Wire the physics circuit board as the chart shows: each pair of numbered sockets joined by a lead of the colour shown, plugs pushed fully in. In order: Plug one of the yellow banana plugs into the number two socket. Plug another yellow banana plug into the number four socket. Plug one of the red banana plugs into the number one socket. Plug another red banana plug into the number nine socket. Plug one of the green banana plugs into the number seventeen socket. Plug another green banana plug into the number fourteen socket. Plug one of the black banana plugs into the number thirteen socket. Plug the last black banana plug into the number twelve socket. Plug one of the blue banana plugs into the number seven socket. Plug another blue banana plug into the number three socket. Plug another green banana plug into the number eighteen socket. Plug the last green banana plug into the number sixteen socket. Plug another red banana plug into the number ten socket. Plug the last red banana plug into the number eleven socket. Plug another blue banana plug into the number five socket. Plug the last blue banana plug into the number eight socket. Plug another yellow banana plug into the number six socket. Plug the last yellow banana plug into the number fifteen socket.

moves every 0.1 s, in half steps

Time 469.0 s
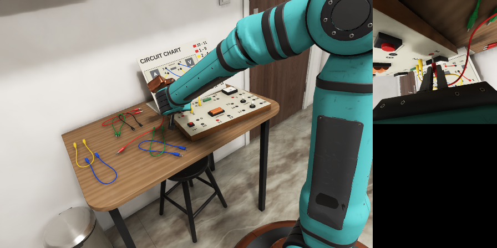C532 R475617472507557582400500508010

hold
R502500499
R504504501
R504508501
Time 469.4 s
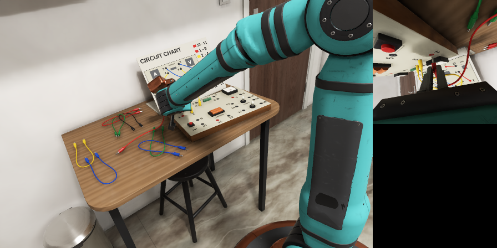C532 R475618473507557582400500508010

R504508501
R502510499
R501512498
R501516498498500501500
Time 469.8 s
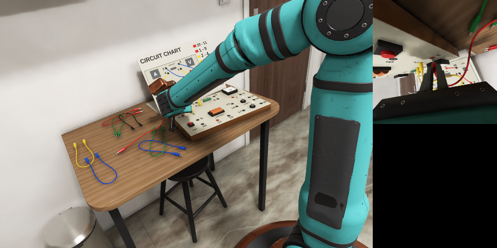C532 R475620473507557582400500508010

R503520497496500501500
R504524499494500500500
R502526499494500500500
R502522499498500499500
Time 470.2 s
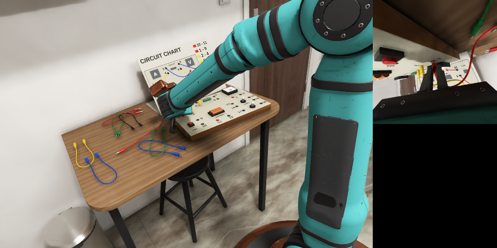C532 R475622472507558581400500508010

R502518499502500499500
R502506499
R502498499
R502496499
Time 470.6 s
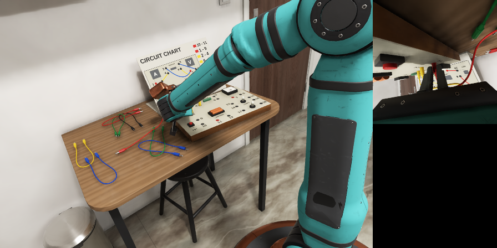C532 R475623472507557582400500508010

hold
hold
R502500499
R502504499
hold
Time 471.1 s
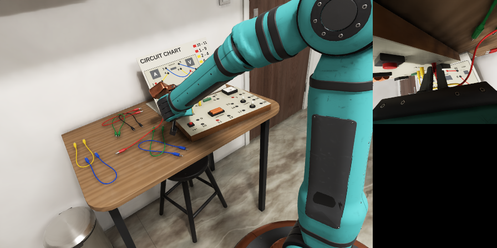C532 R475623472507557582400500508010

hold
R502502499
R502498499498500501510
hold
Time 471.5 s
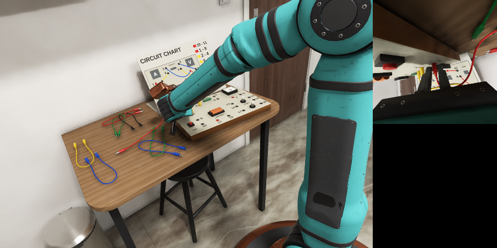C532 R475623472507557582400500508020

hold
hold
R501492496
R499474475
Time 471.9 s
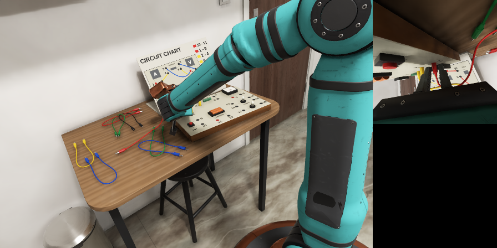C532 R475623472507557582400500508020

R496450453
R487418437
R477394436498502499500
R462378451485508498500
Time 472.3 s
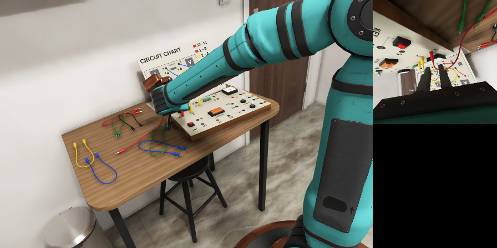C532 R472610463508557581400500509020

R452376467466516498500
R450386481442518498500
R453400488425516500500
R454412490416506507500
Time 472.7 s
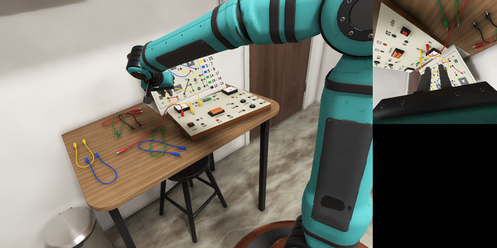C532 R465593460515576563402505518020

R455416493413496515500
R460422493427488519500
R466430496443484521500
R478452496465488515500
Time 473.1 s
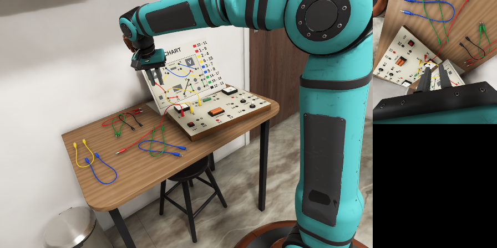C532 R458579458504597522401502510020

hold
hold
R501496498
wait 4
R504498501
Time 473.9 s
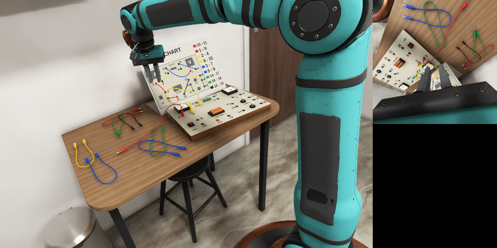C532 R457577458502598517400500508020

hold
hold
hold
R491512492496516505510
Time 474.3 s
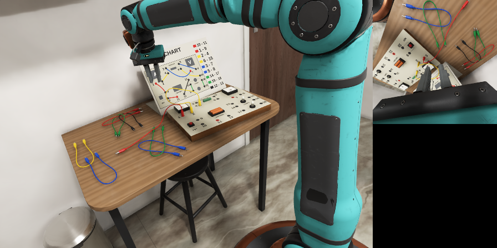C532 R457577459502598517400500508020

R479526488491532508500
R468540482484552513500
R462546481479566517500
R461548480477576519500
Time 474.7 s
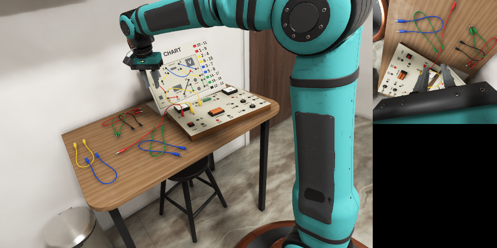C532 R452583456499600510406496533030

R464548480476582520500
R466546481476582520500
R467546483475582521500
R468550484476582522500
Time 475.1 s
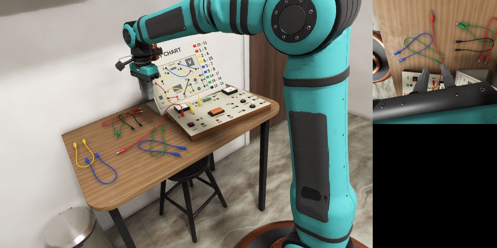C532 R446592454489599499433493574030

R469552483477578519500
R471550485480566518500
R476542487484550512500
R485528491491530508500
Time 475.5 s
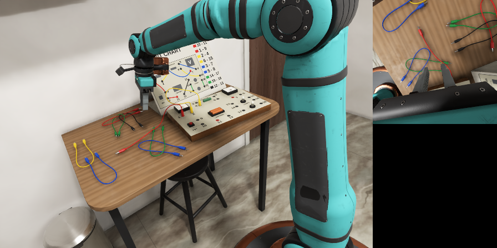C532 R440601451477597494468499595030

hold
hold
hold
hold
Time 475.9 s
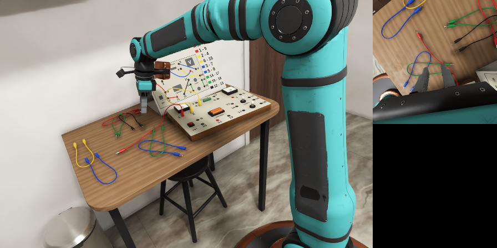C532 R439603451475597493474500597030

R477500480498492507500
R450502461495482515500
R422508441490472528500
R408516429486466539500
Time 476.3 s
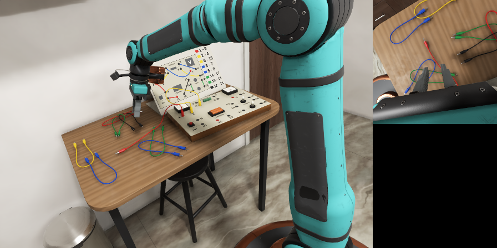C532 R430604444467593487464500593030

R409530429484466544500
R418544437483470543500
R432566448482476536500
R446584457482482531500
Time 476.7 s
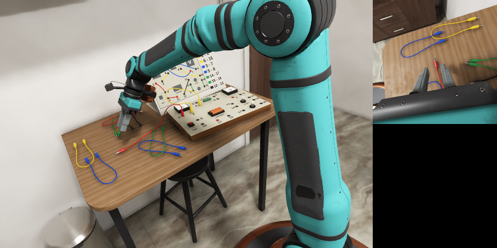C532 R416613434450582471449499586030

R467586470486490521500
R482574484
R495546491497498505500
hold
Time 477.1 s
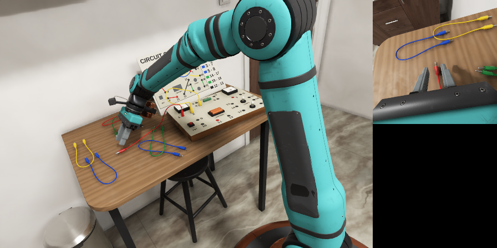C532 R413624431446577465446500584030

R501506499499500501500
R501498499
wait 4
R501496499
hold
hold
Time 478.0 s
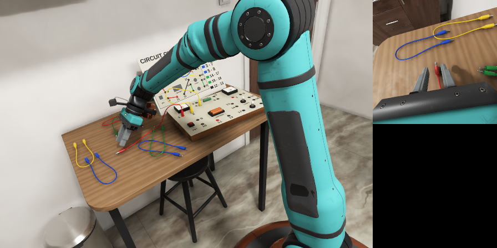C532 R413625431446576465446500584030

R499516499500500500493
R499536499
R499546499
R500542500
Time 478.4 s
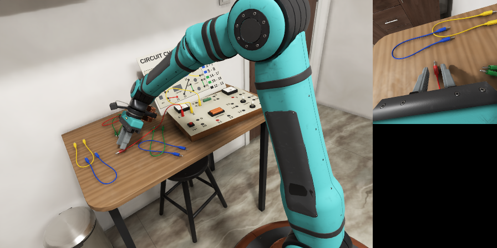C532 R412630431446576465446500584030

R501526499501500499500
hold
hold
R503498500500500500477
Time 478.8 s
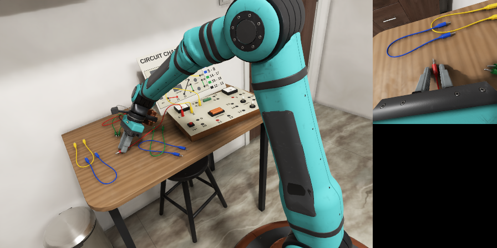C532 R412633431446577465446500584023

hold
hold
hold
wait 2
R504468499504498502500
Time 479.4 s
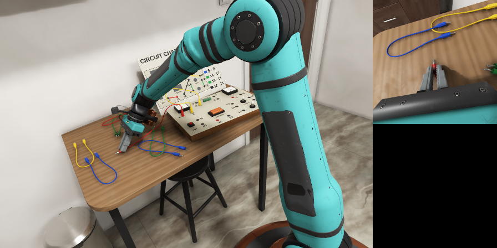C532 R412633431446577465446500584010

R507436499508494506500
R520402504524480518500
R536388510541468530500
R552390517554456537500
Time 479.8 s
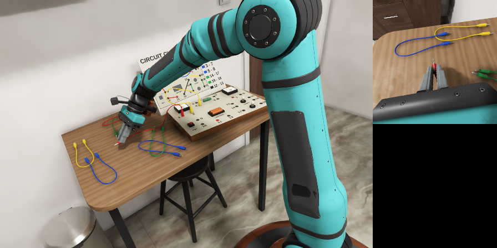C532 R414623432444576467441490580010

R564400520560452539500
R576422526564452537500
R585442527567452534500
R593462531569450529500
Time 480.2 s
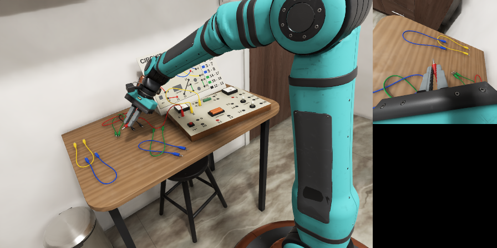C532 R427606436434572478428448546010

R597478532572450527500
R598488532573450523500
R597494532573450521500
R597496532574452517500
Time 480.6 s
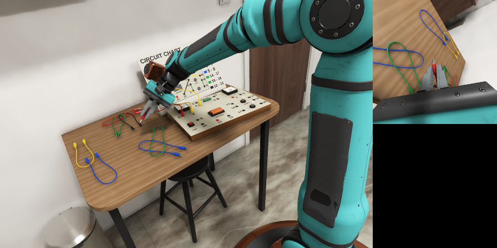C532 R441604441429569487430429504010

R597498533575452513500
R597498531577454511500
R597498532578454507500
R599498532578456505500
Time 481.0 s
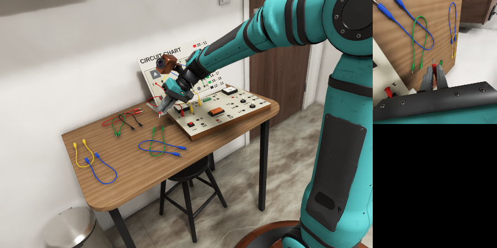C532 R457604447426567497441433454010

R605498536581458501500
R611498539581460497500
R615500539581464494500
R612502535571470492500
